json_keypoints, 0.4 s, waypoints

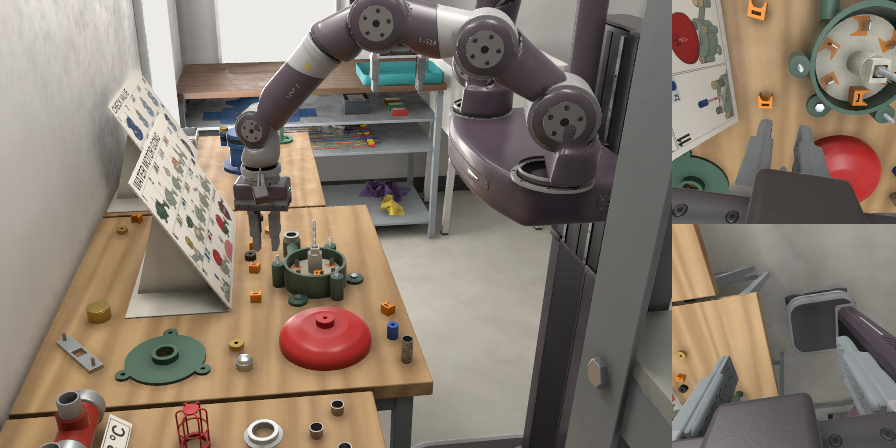R 203 -370 1163, 0 -1 -100, -100 -3 0, 94. L 522 36 982, -1 0 -100, -98 21 1, 23. Base. Camera 520 1151 1545, -10 -90 -43, -99 12 -1
{"right": {"points": [202.8, -368.9, 1283.2, 260.1, -368.1, 1163.3, 146.2, -371.8, 1163.0]}, "left": {"points": [524.1, 36.0, 1102.1, 501.3, 40.3, 982.4, 543.5, 31.2, 981.8]}, "base": [0.0, 0.0, 0.000]}

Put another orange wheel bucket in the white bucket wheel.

{"right": {"points": [203.2, -368.9, 1283.1, 260.3, -368.1, 1163.1, 146.4, -371.9, 1163.0]}, "left": {"points": [540.1, 37.8, 1087.9, 527.3, 55.8, 968.0, 552.3, 20.7, 967.8]}, "base": [0.1, 0.0, 0.000]}
